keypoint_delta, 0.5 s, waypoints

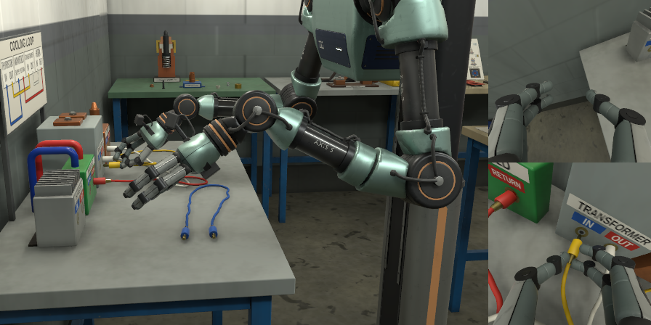R -332 429 1500, -74 65 -19, -49 -33 80, 7, tips 0 -8 144, 12 23 147, -12 8 143. L -167 309 873, -79 57 -21, 2 37 93, 49, tips 0 34 145, 12 -33 146, -12 -32 146. Base. Camera 487, 0 27 96, 100 -1 0

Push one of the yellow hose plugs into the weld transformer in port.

R482500498496498505503502495t500514493i500500500m500479488 L500500500500498496500502504t500500500i500500500m500500500 B500500500
